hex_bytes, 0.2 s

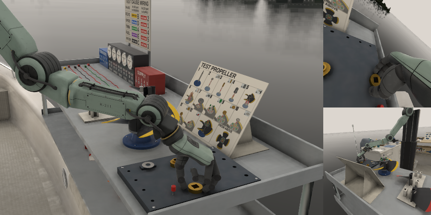R 106 545 890, 0 100 0, 100 0 -5, 44, tips 19 22 149, 31 86 150, 8 84 150, -14 48 80. Base. Camera 1466, 0 33 94, 100 -1 0

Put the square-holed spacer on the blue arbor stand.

800800800800800800B278008257F58007D28008007D3800800800800800800800
